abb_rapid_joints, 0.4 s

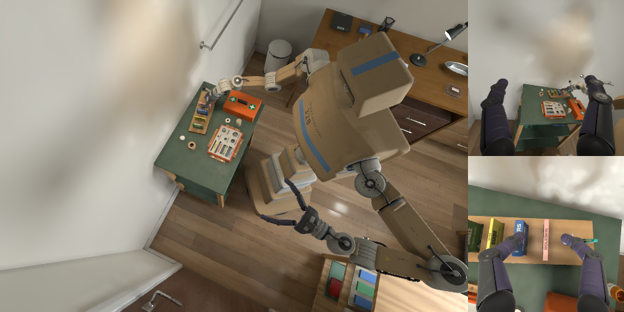R joints 16 23 6 71 -15 -53 125, 510 -504 887, 53 -25 -81, -43 -90 0, 61, tips 0 -44 146, 0 33 147. L joints 54 109 -63 142 10 13 -159, 358 257 1345, 65 -75 -7, -68 -63 37, 126, tips 0 75 146, 0 -74 147. Torso joints 647. Base. Camera 550 333 2075, -11 -34 -94, -97 22 4
T_ROB_R: MoveAbsJ [16.1,22.9,5.6,70.7,-15.3,-53.4,124.7], vmax, fine, tool0;
T_ROB_R: g_MoveTo 61.2;
T_ROB_R: Set_thumb [0.0,-44.3,146.2];
T_ROB_R: Set_index [0.0,33.5,146.9];
T_ROB_L: MoveAbsJ [53.5,109.1,-62.9,141.9,9.9,13.3,-158.7], vmax, fine, tool0;
T_ROB_L: g_MoveTo 126.1;
T_ROB_L: Set_thumb [0.0,74.6,146.0];
T_ROB_L: Set_index [0.0,-74.1,146.5];
Set_torso [647.1];
Set_base [0.0,0.0,0.0];

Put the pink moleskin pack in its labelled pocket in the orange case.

T_ROB_R: MoveAbsJ [15.8,22.9,6.0,71.3,-15.7,-53.8,124.8], vmax, fine, tool0;
T_ROB_R: g_MoveTo 31.3;
T_ROB_R: Set_thumb [0.0,-27.4,146.2];
T_ROB_R: Set_index [0.0,20.6,146.9];
Set_base [0.1,-0.2,0.0];
